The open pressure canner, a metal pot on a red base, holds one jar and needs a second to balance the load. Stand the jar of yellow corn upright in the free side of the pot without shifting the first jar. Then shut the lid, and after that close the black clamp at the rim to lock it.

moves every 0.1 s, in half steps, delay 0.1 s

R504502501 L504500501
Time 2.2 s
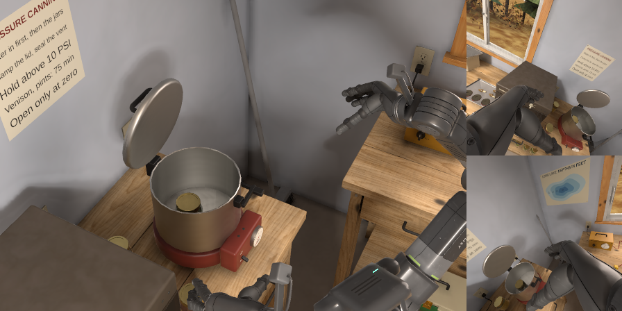C545 R558709488424563518526504597096t515488623i521606624m504606625r487607622l472604602e639740467 L498721392503553585599489503096t515512623i521394624m504394625r487393622l472396602e485739306

R510508517499498502500t500502500i500499500r500497500l500498501
R517518540496496502500t500509502i500495501m500497500
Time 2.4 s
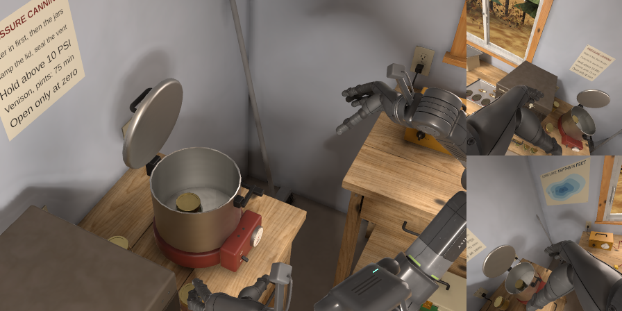C545 R558709489424563517525504597096t515489623i521605624m504606625r487606622l472604603e639741468 L498721392503553585599489503096t515512623i521394624m504394625r487393622l472396602e485739306

R527532571495494504500t500502501i500498501
R533542593494494505500m500497500 L506500505
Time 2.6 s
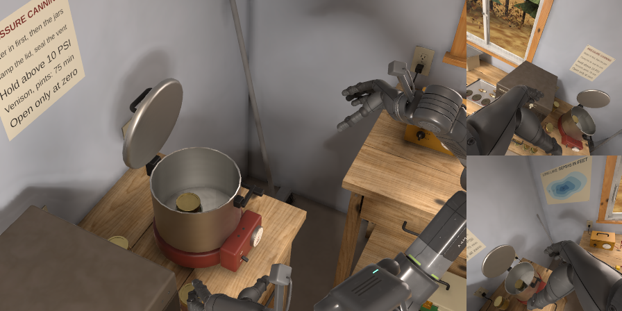C545 R560712495423562515523506597095t515493624i521602625m504604625r488604622l472602603e641745472 L498721392503553585599489503096t515512623i521394624m504394625r487393622l472396602e485739306

R535552607494492505500
R531558609492490504500
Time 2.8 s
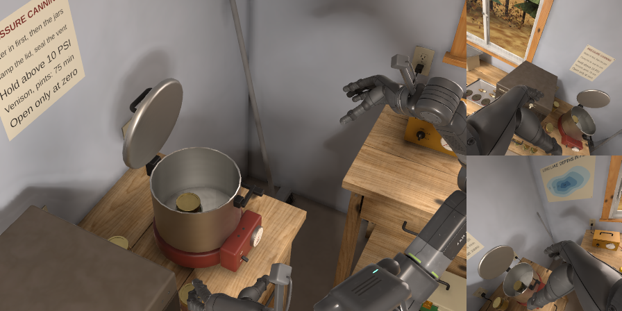C545 R563716505422561511520509597096t515491624i521603625m504603625r488604622l472602603e642752479 L499721393503553585599489503096t515512623i521394624m504394625r487393622l472396602e485739306

R523566605492490504500
R514570598493490502500
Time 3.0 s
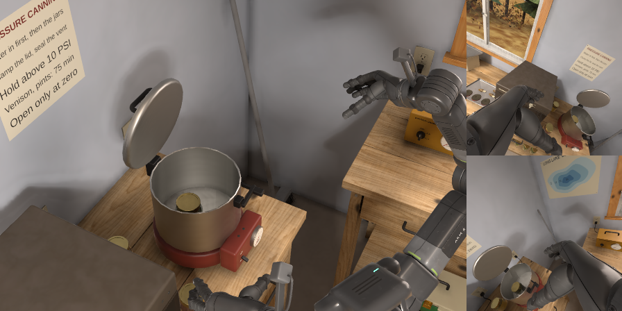C545 R565723516420560506516512598096t515491624i521603625m504603625r488604622l472602603e642760485 L499721393503553585599489503096t515512623i521394624m504394625r487393622l472396602e485739306

R504578594493490500500
R498582589493488500500
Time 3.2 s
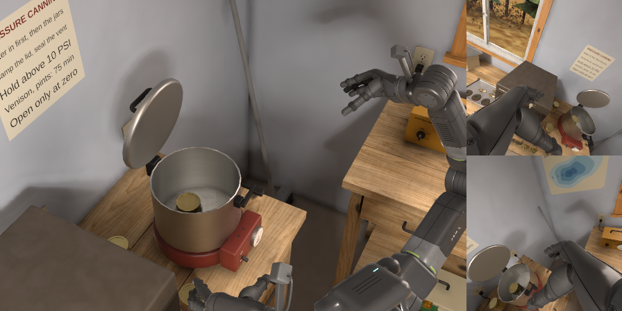C545 R565730525420560501512515598096t515491624i521603625m504603625r488604622l472602603e640768491 L498721392503553585599489503096t515512623i521394624m504394625r487393622l472396602e485739306

R489588584494488498500
R481590578496486499500
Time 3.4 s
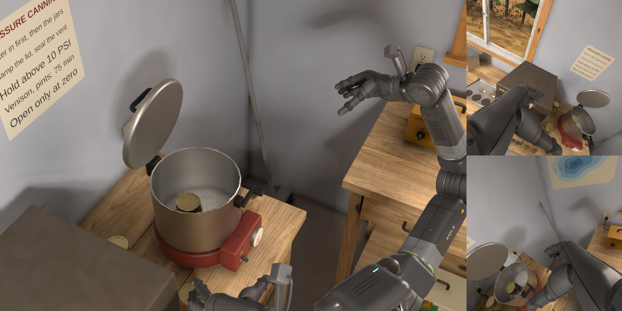C545 R564739533421561496508517598096t515491624i521603625m504603625r488604622l472602603e637776497 L498721392503553585599489503096t515512623i521394624m504394625r487393622l472396602e485739306

R470594570497486498500
R460598563497484498500
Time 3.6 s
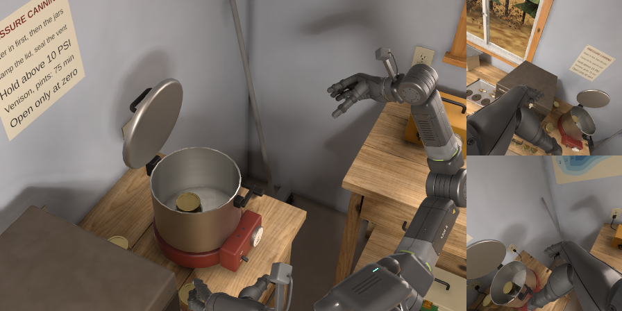C545 R561745538421561492504518598096t515491624i521603625m504603625r488604622l472602603e635780499 L499721393503553585599489503096t515512623i521394624m504394625r487393622l472396602e485739306

R455600553496484495500
R451600545496484495500
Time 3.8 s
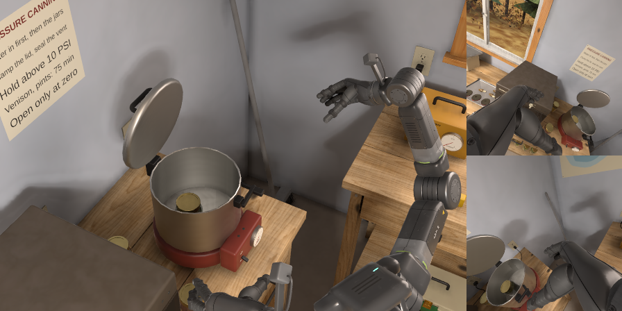C545 R555758546423562485497520598096t515491624i521603625m504603625r488604622l472602603e627793506 L498721393503553585599489503096t515512623i521394624m504394625r487393622l472396602e485739306

R446600535498484496500e462558517
R441600528501484496500
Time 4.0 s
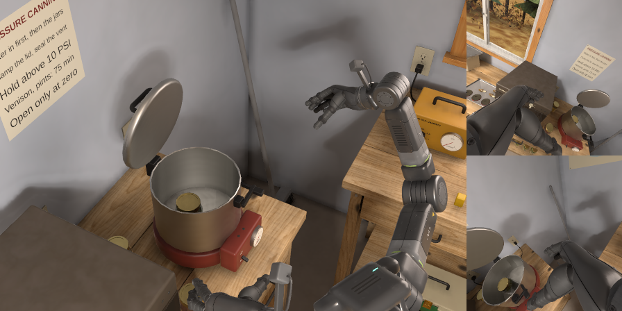C545 R549767549425563480492521597096t515491624i521603625m504603625r488604622l472602603e622800508 L498721393503553585599489503096t515512623i521394624m504394625r487393622l472396602e485739306

R436602522501484496500
R434596515501484496500
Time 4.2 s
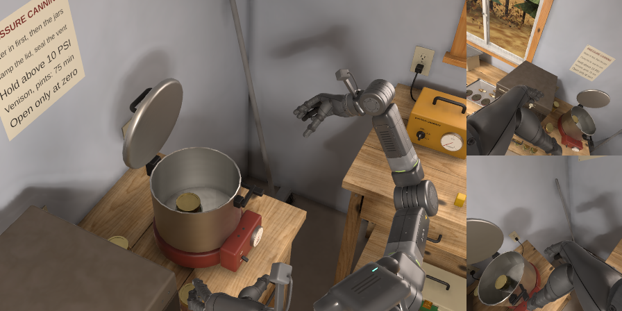C545 R542777551427564476487521597096t515491624i521603625m504603625r488604622l472602603e619806509 L498721392503553585599489503096t515512623i521394624m504394625r487393622l472396602e485739306

R423586502506482495500
R411568485515480494500
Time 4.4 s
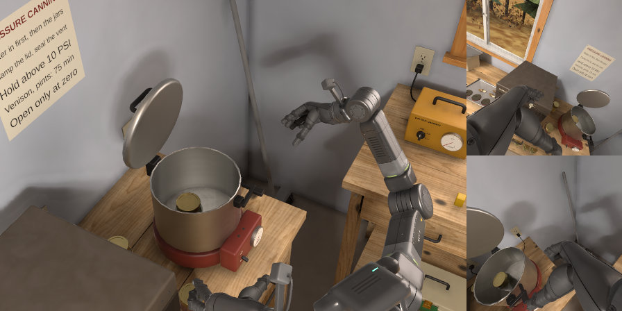C545 R535786552430566473481520596096t515491624i521603625m504603625r487604622l472602603e617810509 L499721393503553585599489503096t515512623i521394624m504394625r487393622l472396602e485739306

R401546468520478493500e463498512
R398528455525478494500
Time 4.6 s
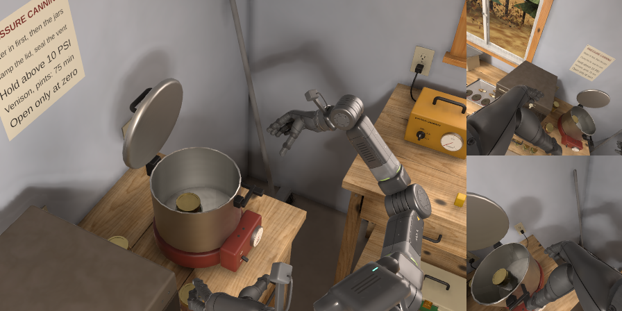C545 R524791549434570472474514596096t515491624i521603625m504603625r487604622l472602603e615809510 L499721393503553585599489503096t515512623i521394624m504394625r487393622l472396602e485739306

R397512447528478493500
R396500441530480493500
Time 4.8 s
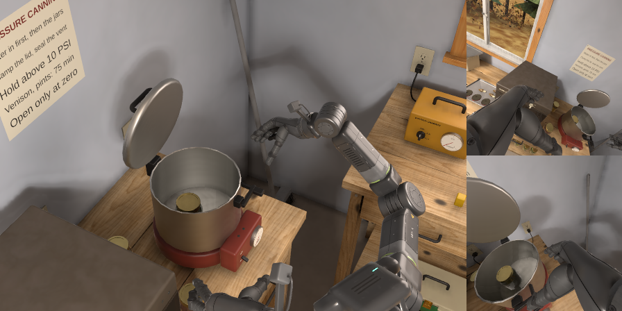C545 R514793544438574474467506594096t515491624i521603625m504603625r487604622l472602603e609810511 L498721392503553585599489503096t515512623i521394624m504394625r487393622l472396602e485739306

R396492439532480494500
R397488437534480495500
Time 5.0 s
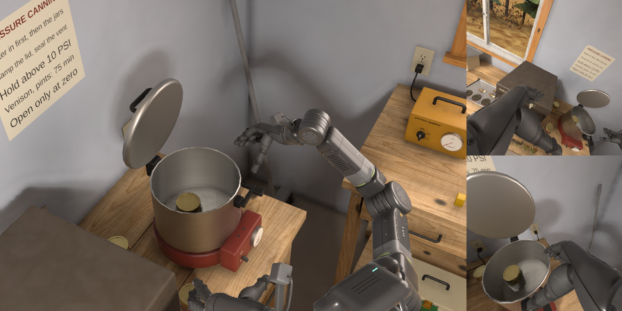C545 R503793538442578478460497592096t515491624i521603625m504603625r487604622l472602603e599812513 L498721392503553585599489503096t515512623i521394624m504394625r487393622l472396602e485739306

R401486435532480494500
R402482434532480494500
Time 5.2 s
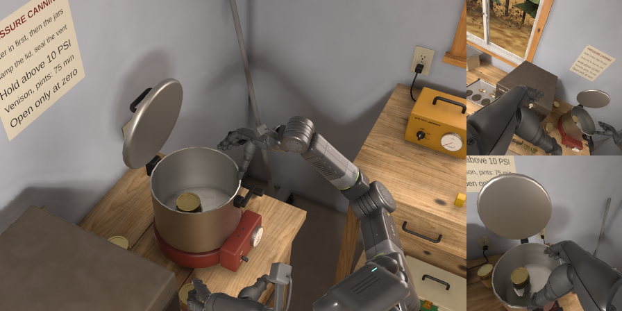C545 R493791532445582483454487588096t515491624i521603625m504603625r487604622l472602603e589812513 L498721393503553585599489503096t515512623i521394624m504394625r487393622l472396602e485739306

R404480435532482494500
R404480435534482495500
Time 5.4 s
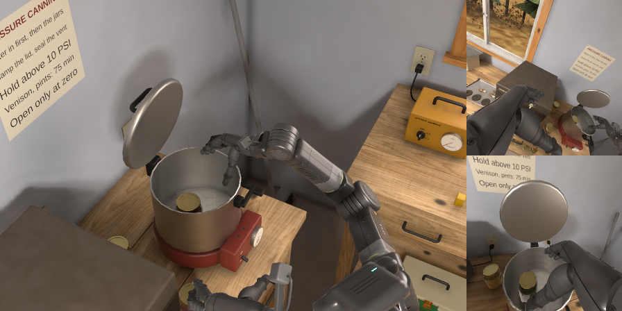C545 R483789526448585489448479583096t515491624i521603625m504603625r487604622l472602603e579811513 L498721392503553585599489503096t515512623i521394624m504394625r487393622l472396602e485739306

R402480434534480495500
R402480434531480496500
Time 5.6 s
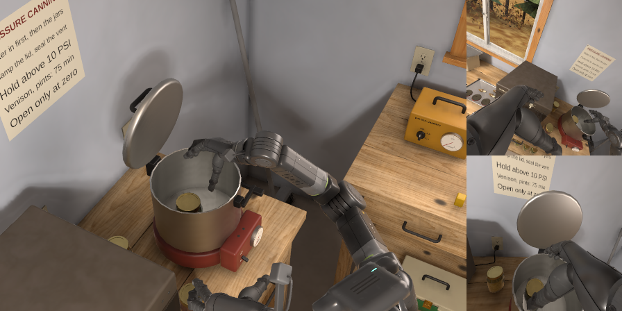C545 R472787519450587496442471576096t515491624i521603625m504603625r487604622l472602603e570809511 L498721392503553585599489503096t515512623i521394624m504394625r487393622l472396602e485739306

R404484435531482496500
R402490434532482494500
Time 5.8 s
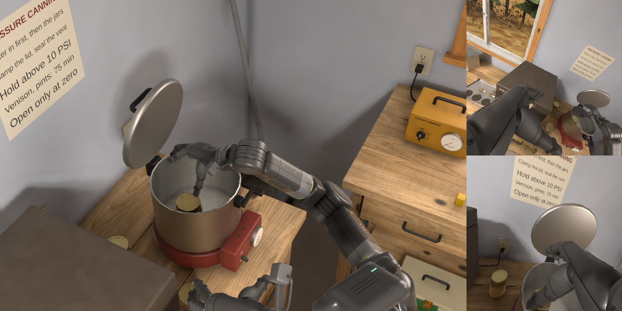C545 R462785513452588502437464569096t515491624i521603625m504603625r487604622l472602603e560807508 L498721392503553585599489503096t515512623i521394624m504394625r487393622l472396602e485739306

R400502437533480493500
R399516444530480493500e412478454
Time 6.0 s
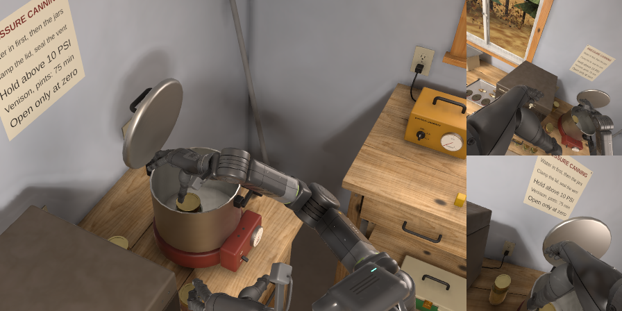C545 R452785506454589509431459559096t515491624i521603625m504603625r487604622l472602603e552805505 L498721392503553585599489503096t515512623i521394624m504394625r487393622l472396602e485739306

R404538455526482492500
R411560465522486491500
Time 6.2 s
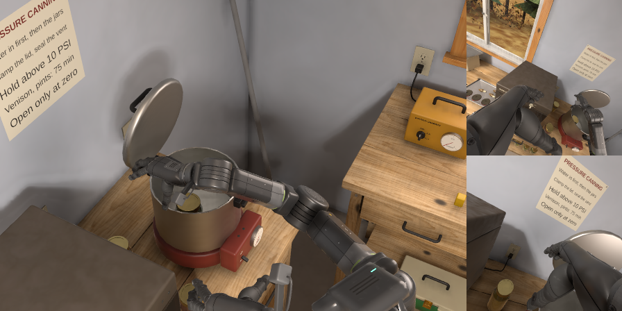C545 R442788501456589514426456551096t515491624i521603625m504603625r487604622l472602603e545803501 L498721392503553585599489503096t515512623i521394624m504394625r487393622l472396602e486739306

R424584480516488492500
R439600494510492493500
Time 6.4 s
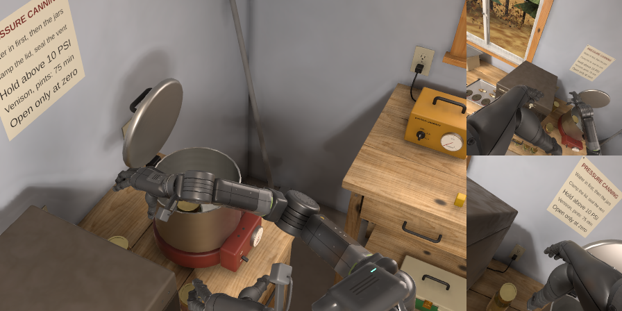C545 R433795499459589518422455544096t515491624i521603625m504603625r487604622l472602603e541805497 L498721392503553585599489503096t515512623i521394624m504394625r487393622l472396602e486738306

R454612508505494494500
R465614516500496493500
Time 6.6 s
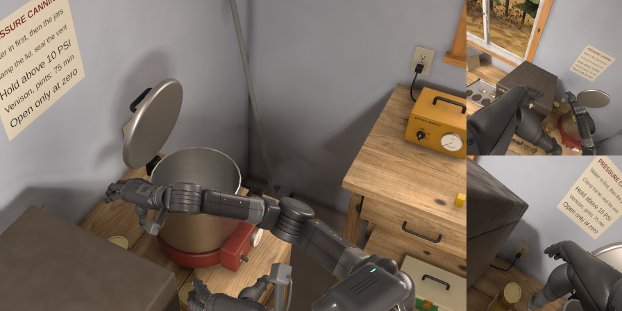C545 R428806499461590519420456542096t515491624i521603625m504603625r487604622l472602603e539809495 L498721392503553585599489503096t515512623i521394624m504394625r487393622l472396602e486738306

R475616523498498493500
R480612523495500494500e479530474
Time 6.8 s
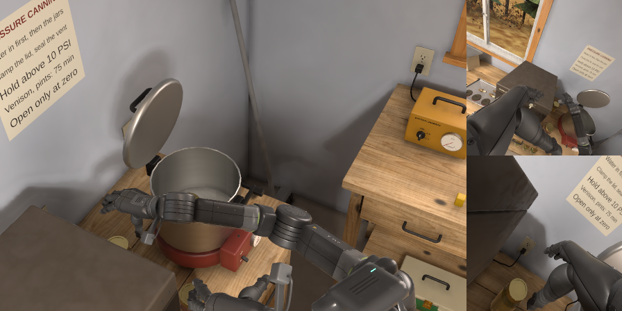C545 R425818501463591519419459541096t515491624i521603625m504603625r487604622l472602603e538814494 L498721393503553585599489503096t515512623i521394624m504394625r487393622l472396602e486738306

R484598521496500495500
R490574517498502496500
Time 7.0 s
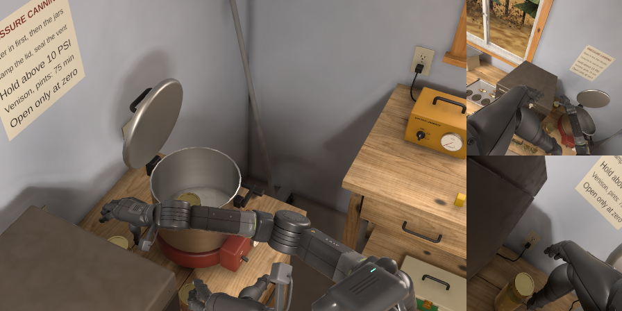C545 R423826503465592517418461542096t515491624i521603625m504603625r487604622l472602603e538815493 L498721393503553585599489503096t515512623i521394624m504394625r487393622l472396602e486738306

R496544509
hold
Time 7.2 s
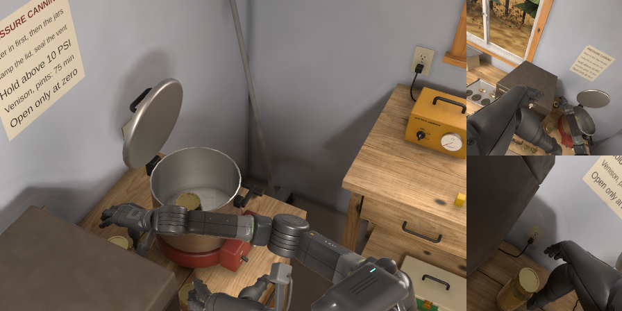C545 R421834504467593517418462542096t515491624i521603625m504603625r487604622l472602603e537818492 L498721393503553585599489503096t515512623i521394624m504394625r487393622l472396602e486739306

R506504502500500500500
hold
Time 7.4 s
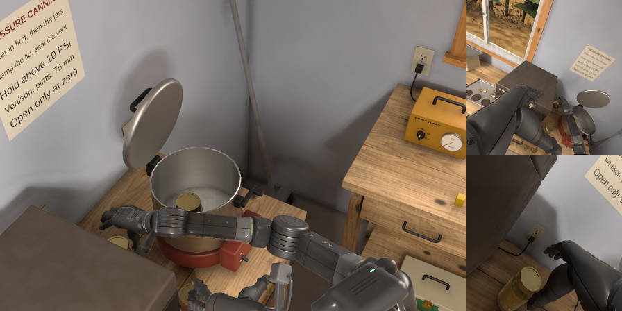C545 R421834504466593517418462542096t515491624i521603625m504603625r487604622l472602603e537818492 L498721392503553585599489503096t515512623i521394624m504394625r487393622l472396602e486739306

hold
hold
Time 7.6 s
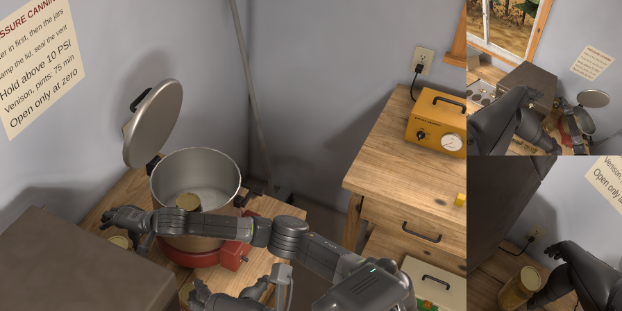C545 R422834505467593517418462542096t515491624i521603625m504603625r487604622l472602603e537818492 L498721392503553585599489503096t515512623i521394624m504394625r487393622l472396602e486739306

hold
R506498499
R507498500
hold
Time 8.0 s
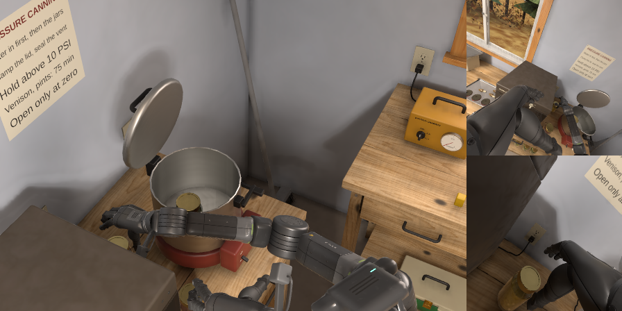C545 R422834504467593517417462542096t515491624i521603625m504603625r487604622l472602603e538818492 L498721392503553585599489503096t515512623i521394624m504394625r487393622l472396602e486739306

hold
R506500499
